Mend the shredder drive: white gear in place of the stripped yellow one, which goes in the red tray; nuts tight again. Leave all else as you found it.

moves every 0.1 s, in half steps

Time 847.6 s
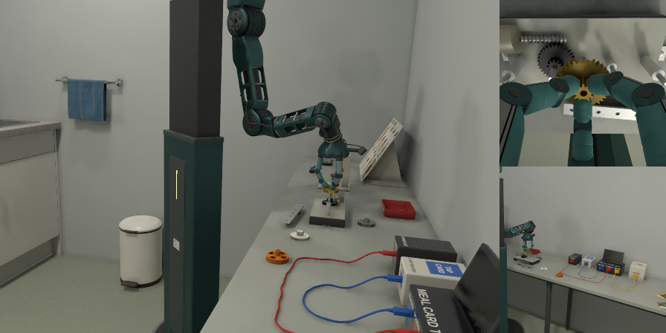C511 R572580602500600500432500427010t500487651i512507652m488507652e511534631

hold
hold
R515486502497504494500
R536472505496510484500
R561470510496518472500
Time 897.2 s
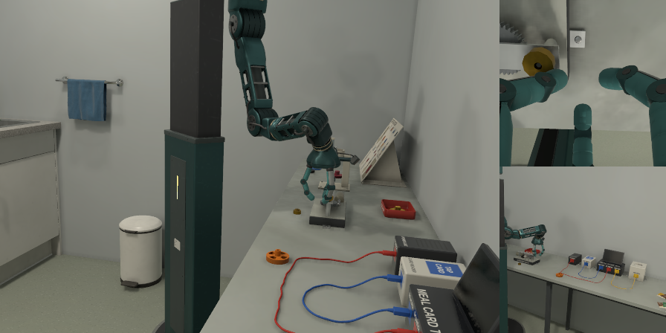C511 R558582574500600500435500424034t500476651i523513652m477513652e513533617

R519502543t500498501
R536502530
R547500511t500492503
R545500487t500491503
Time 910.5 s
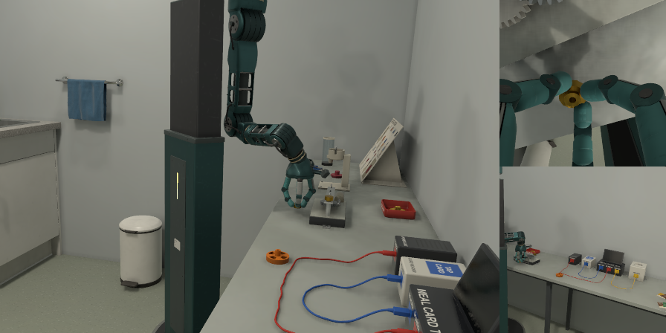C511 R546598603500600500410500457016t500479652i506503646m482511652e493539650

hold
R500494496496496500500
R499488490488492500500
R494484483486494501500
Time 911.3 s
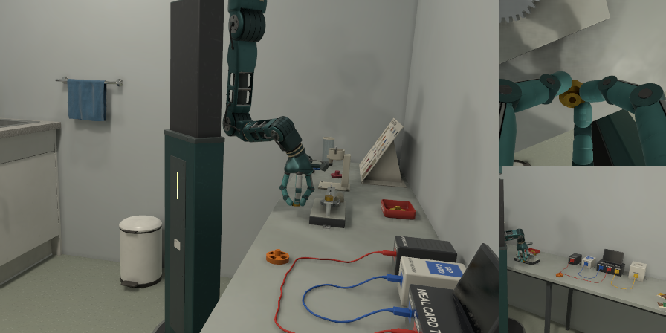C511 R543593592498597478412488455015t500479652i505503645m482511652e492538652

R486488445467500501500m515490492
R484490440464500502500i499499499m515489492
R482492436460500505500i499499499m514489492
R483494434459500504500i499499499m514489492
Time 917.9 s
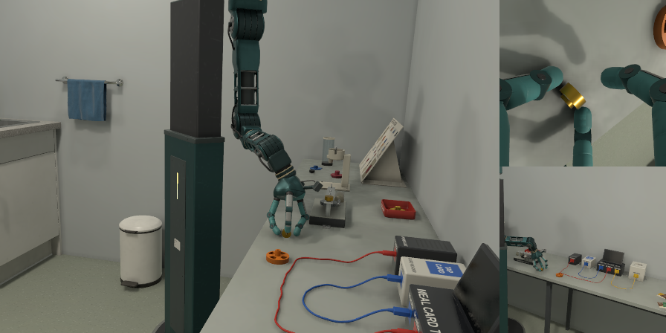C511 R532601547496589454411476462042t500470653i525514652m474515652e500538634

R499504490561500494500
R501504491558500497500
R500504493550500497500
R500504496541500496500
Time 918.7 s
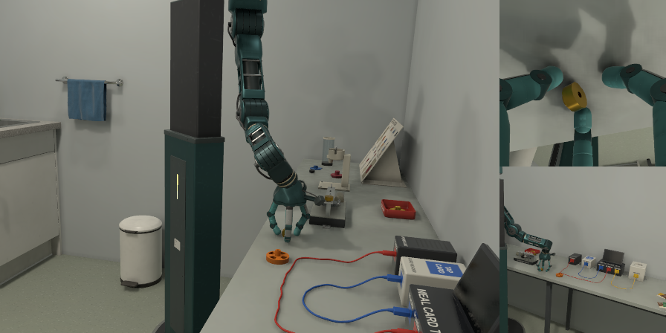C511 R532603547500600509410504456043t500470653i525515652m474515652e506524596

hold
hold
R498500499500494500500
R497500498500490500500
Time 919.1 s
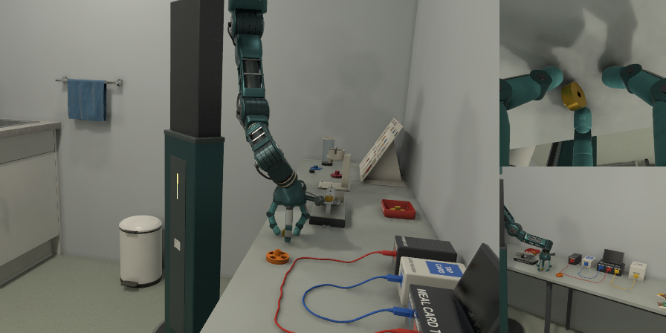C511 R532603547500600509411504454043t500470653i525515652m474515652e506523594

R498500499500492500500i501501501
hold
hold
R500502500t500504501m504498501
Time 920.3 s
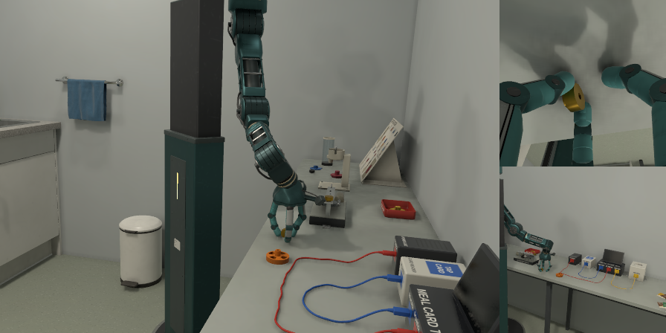C511 R532603546500600509413504452031t500483654i525514653m478513656e506522593

Rt500510497
Rm506497499
Rt500509497
R499502502t500510497
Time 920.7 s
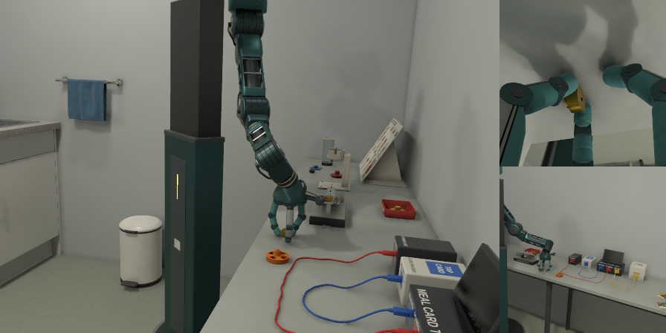C511 R532602546500600509413504452031t500486653i526515653m476514657e506522593

R499500502
R499496502498500499500
R499492502495500501500
R500490500489500503500
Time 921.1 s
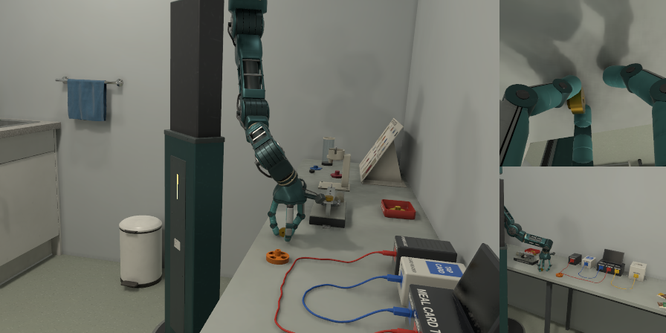C511 R532601546499600506413502452031t500489653i526515653m474515658e506524595

R501492503480500502500
R501494505470500503500
R502496508459500506500
R502496508451502508500
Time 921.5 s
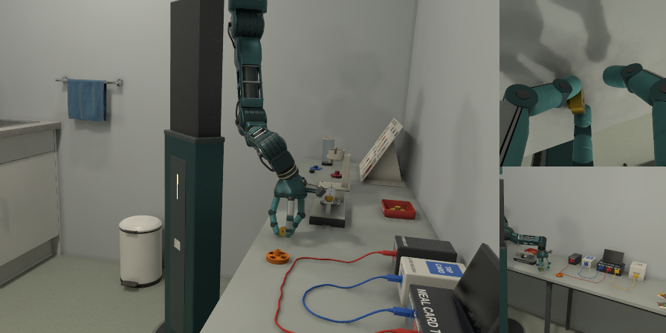C511 R532600547496598481413487453031t500489653i526515653m474515658e505532610

R503498511444502509500
R503500511441500510500
R500502512441500510500
R501504510441502510500
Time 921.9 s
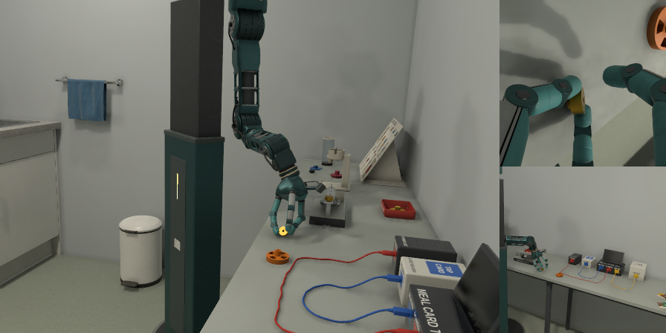C511 R532600548489580442414462465031t500489653i526515653m474515658e501538634

R501506510444502509500
R500506507447500508500
R500506507454500508500
R501504505462500506500
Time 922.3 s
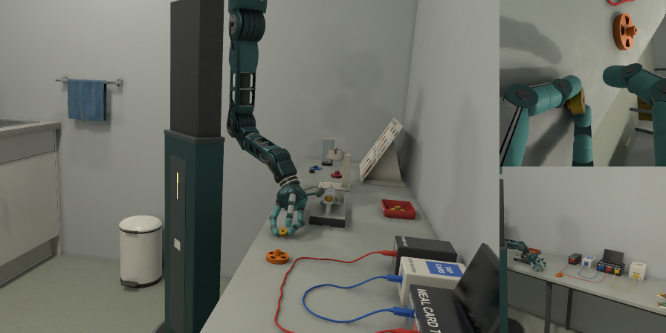C511 R532600549484553417417447483031t500489653i526515653m474515658e495539647

R501504503475500504500
R501502503486500501500
R502500501493500500500
hold
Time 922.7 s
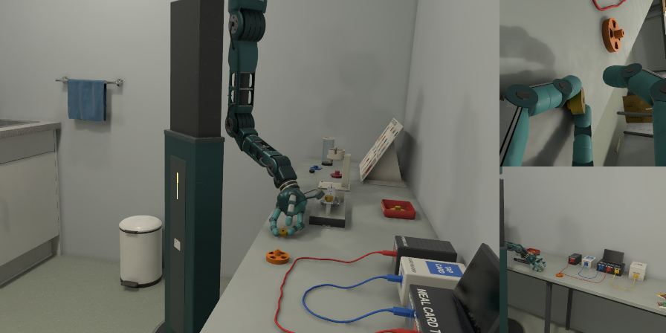C511 R533601549483544412418444488031t500489653i526515653m474515658e494539648

hold
hold
R500502500
R500506500
hold
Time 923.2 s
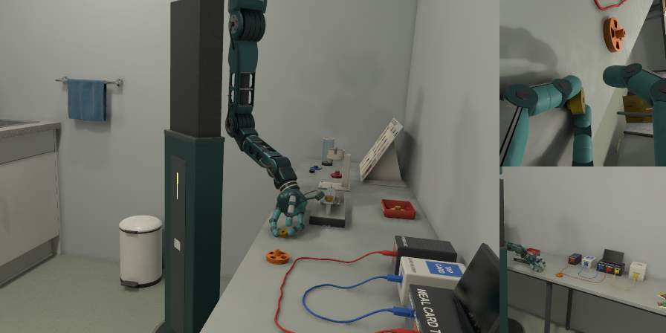C511 R533601549483544412418445488031t500489653i526515653m474515658e494539648

hold
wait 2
R500500500t500499500m507496498
R500498500m502499499
R500494500505500499500m499500500
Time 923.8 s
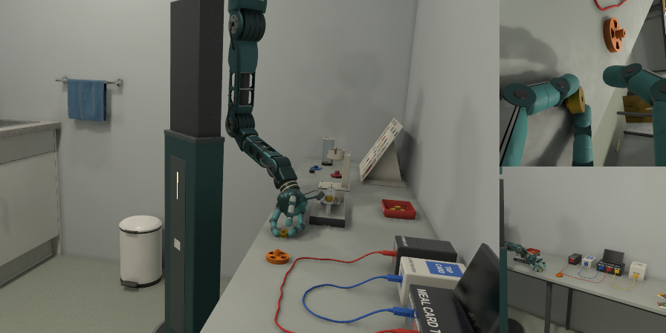C511 R533601549483544412418445488033t500487654i526515653m474515658e494539648

R498490499511500497500t500501499i501501500m498501500
R497488498519502495500t500500499i502501500m498501500
R498488499527502493500t500498500i503502500m498501500
R499488497536502493500t500493500i505503500m497502499
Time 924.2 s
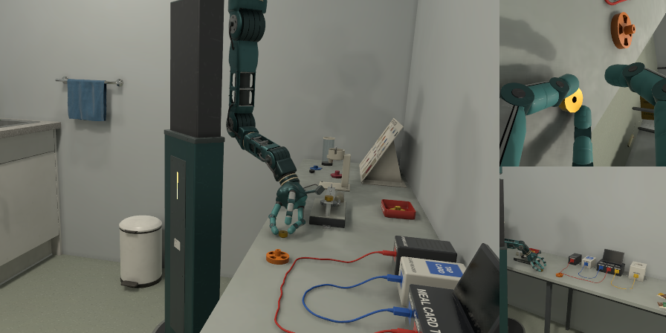C511 R532599549485559421415451480037t500486653i528516653m471517658e495539648

R499490495544502491500t500484500i509505500m498501497
R499490495551502488500t500485499m500500496
R496492495554502487500i503502499m502499496
R496494495555502488500i499500500m503498498
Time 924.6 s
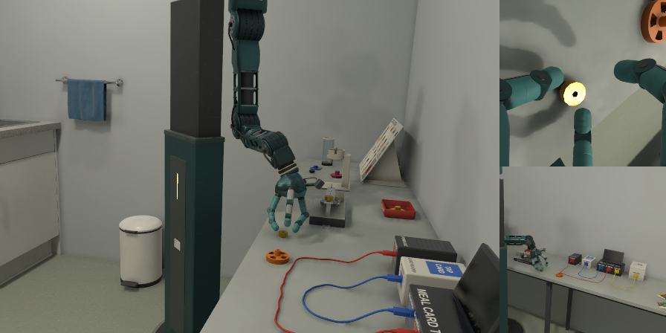C511 R532598549490585449411469465052t500470652i535520653m472516653e500539637

R495496497555502488500i497498500
R497498498552502491500i496498500
R497498498549502492500i496498499
R497498498542502492500i496498499
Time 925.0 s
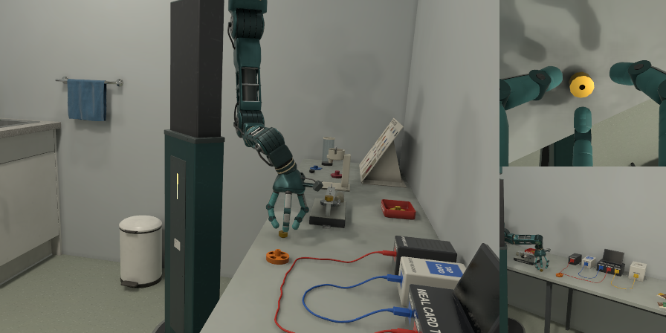C511 R531598549497599484409491459048t500470652i531518652m473515653e503535618

R497500498534502494500i496498500m501500499
R498500499524502495500i496498500
R500498500514500496500i496498500
R499500502505500499500
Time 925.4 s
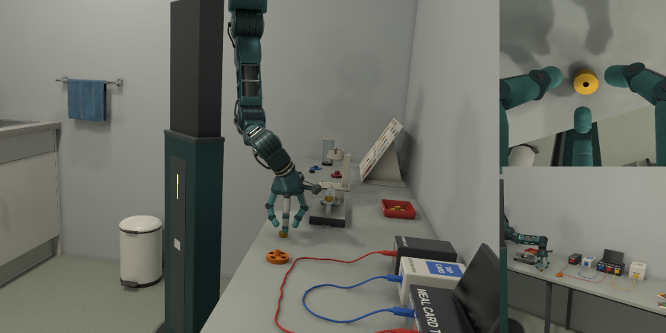C511 R531597550500600500409500459044t500470652i527516652m474515652e504531607

R499500502
hold
hold
R497512498
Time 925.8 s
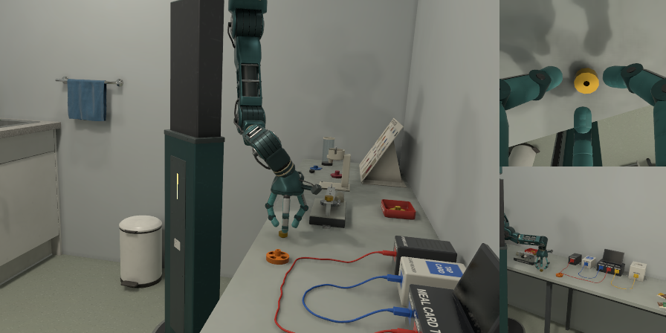C511 R531598550500600500409500459043t500470652i526515652m474515652e504531607

R492520498
R494514499
R498506499
hold
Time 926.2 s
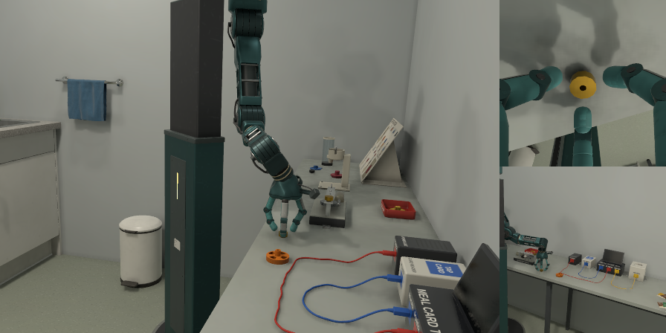C511 R530601549500600500409500459043t500470652i526515652m474515652e503530606

hold
R500508500t500502500i498499500m502499500
R499516502t500508500i493496500m507496500
R499512502t500511500i490494500m510494500
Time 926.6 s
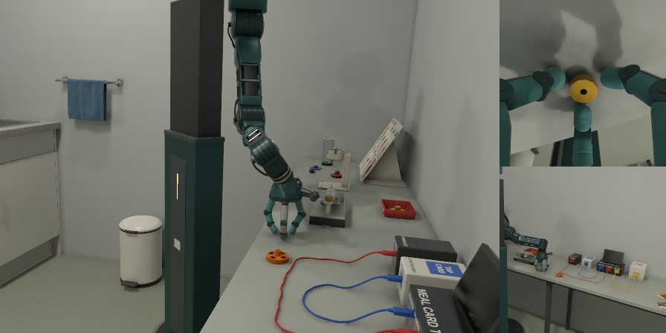C511 R530603550500600500409500459034t500475652i522513652m478513652e503530606

Rt500511500i490494500m510494500
R500500500t500501500i499499500m501499500
Rt500504498i494496497m506496497
Rt500509495i488493493m512493493
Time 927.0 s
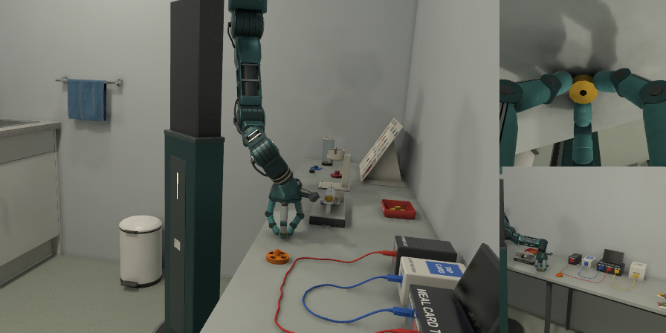C511 R530603550500600500409500459022t500480652i517510652m483510652e503530606

R500498500t500512494i484491491m516491491
R500490500t500511495m514492492
R500482500
R500476500
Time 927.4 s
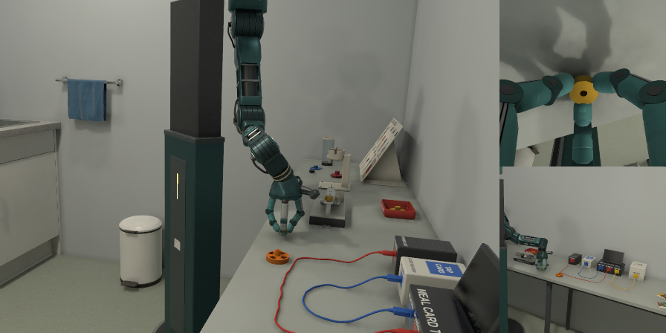C511 R530600549500600499409500459020t500482651i517510651m484509651e503530607

R500478500
R500486500
hold
hold
hold
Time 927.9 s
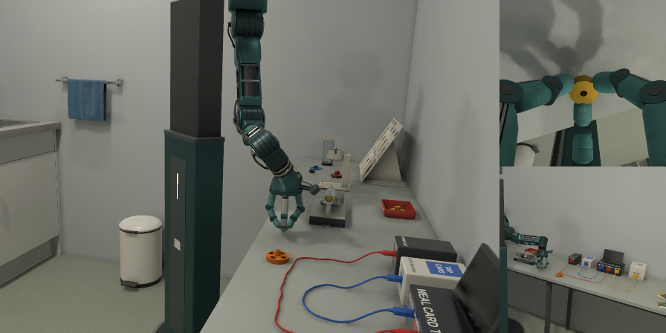C511 R530598549500600500409500459020t500482651i517510651m484509651e503531607

R503474506500498500500
R510442515500496500500
R518416525499492497500
R527404537492490493500
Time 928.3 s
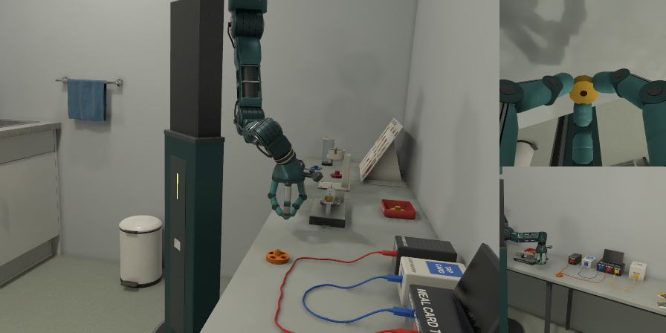C511 R532587552501600499410500456020t500482651i517510651m484509651e503532610

R540418554480486483500
R554442571469484475500
R559468577463484469500
R560484575460484465500
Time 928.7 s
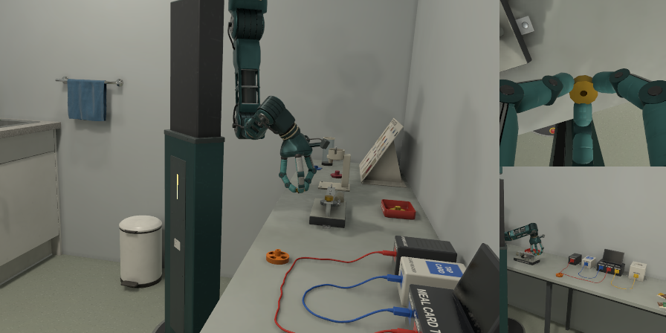C511 R543573565518596479416504446020t500482651i517510651m484509651e501538629

R563490579461482468500
R565492587465480473500
R565496594477478484500
R562498599491476499500
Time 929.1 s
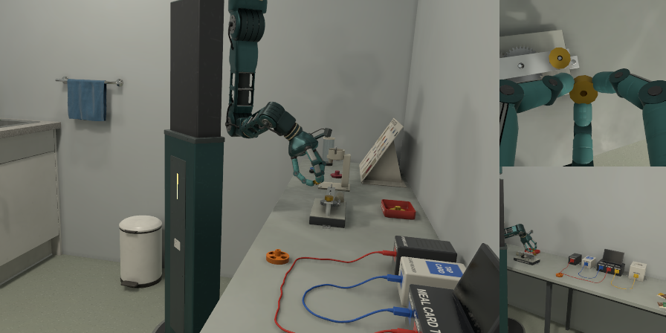C511 R558571584540583461426504433020t500482651i517510651m484509651e493538652

R557502601509476517500
R552508598523476532500
R545510589528478539500
R543510585530480543500
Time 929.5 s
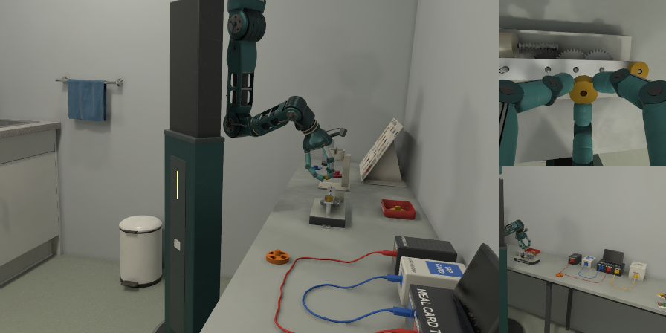C511 R569572605528593477438499421020t500482651i517510651m484509651e494539646

R541510584532480544500
R537512580530482541500
R524522551520490526500m514493493
R508530521510496511500m514493493
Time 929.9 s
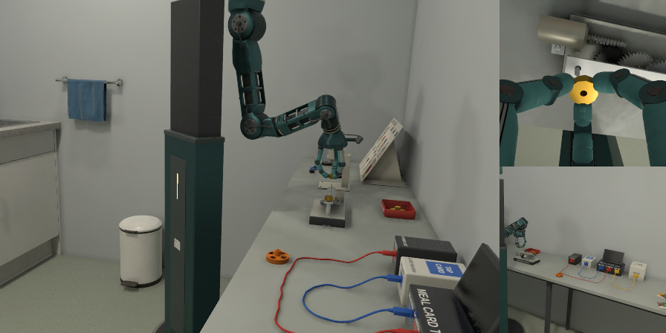C511 R576576622503600497448499414020t500482651i517510651m484509651e509538637

R500522504m514494493
hold
Rm514494493
Rm514494493
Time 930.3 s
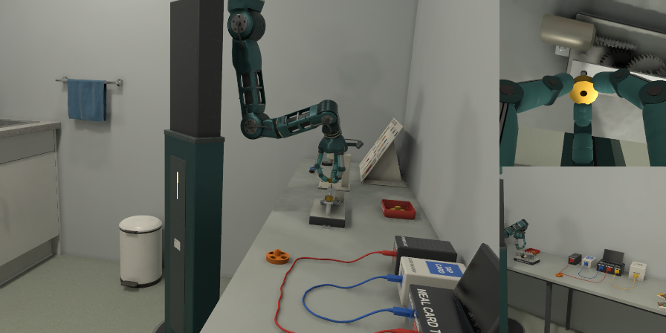C511 R576579622502600499449500414020t500482651i517510651m484509651e509538637

Rm514494493
Rm514494493
R500504500m514494493
R500510500499500502500m514494493
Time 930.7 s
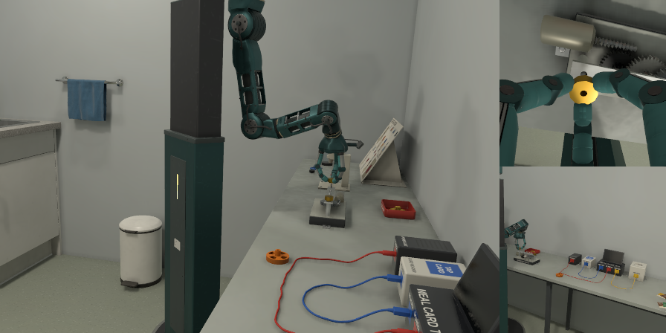C511 R576579622502600499449500414020t500482651i517510651m484509651e509538637

R500514500m514494493
R502512501m514494493
R502512501m514494493
Rm514494493
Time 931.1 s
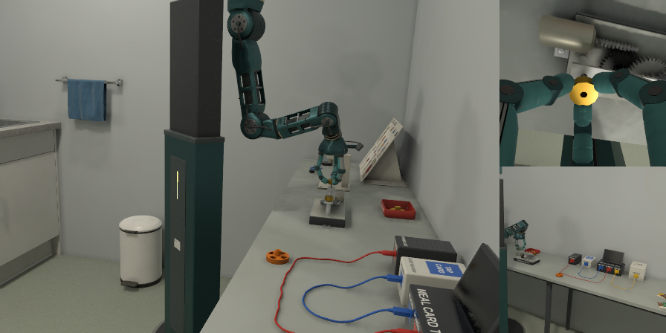C511 R576581622502600499449500414020t500482651i516509651m484509651e509538637

Rt500509496m514494493
Rm514494493
Rm514494493
R500506500m514494493
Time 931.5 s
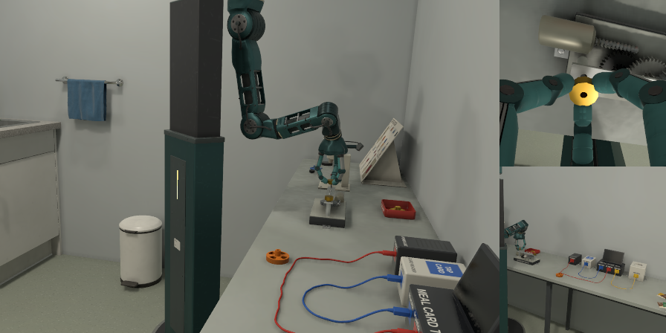C511 R576581622502600499449500414020t500482651i516509651m484509651e509538637

R500494500m514494493
R502490501m514494493
Rm514494494
Rm514494494
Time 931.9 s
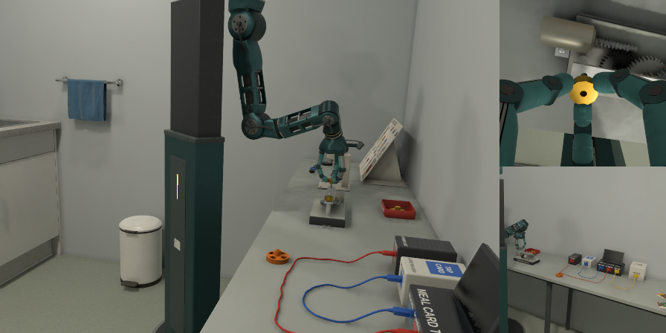C511 R576580622501600499449500414020t500482651i516509651m484509651e509538637

Rm514494494
Rm514494493
R500502500502500501500m514494493
R499508497m514494493
